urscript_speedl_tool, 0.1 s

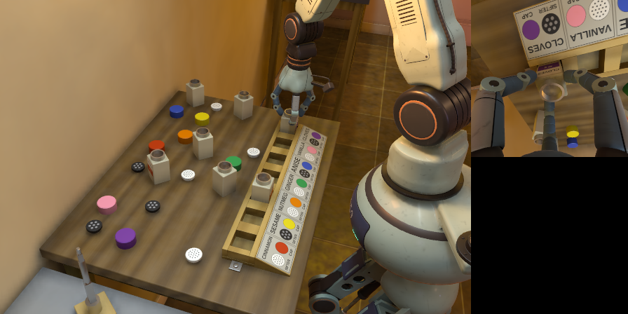R 179 644 1028, 0 100 1, -89 1 -46, 44, tips 0 -29 146, 26 15 146, -27 15 146. Base. Camera 1570, 2 61 79, 100 -4 0

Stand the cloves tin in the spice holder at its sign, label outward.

speedl(in_tool([0.000, 0.000, 0.000, 0.00, 0.00, 0.00]), a=5)
rq_move(190)
set_thumb([0.000, -0.172, 0.064])
set_index([0.181, 0.128, 0.090])
set_middle([-0.183, 0.125, 0.082])
set_base([0.000, 0.000, 0.00])
